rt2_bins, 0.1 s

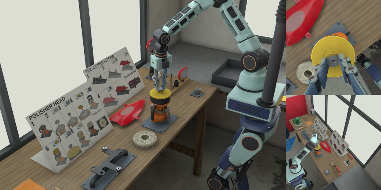R 455 195 231, 1 -1 -100, -46 -89 0, 27. Base. Camera -304 1548 1093, 47 -72 -51, -84 -54 -1

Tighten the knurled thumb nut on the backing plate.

0 128 128 128 128 128 127 175 128 128 128
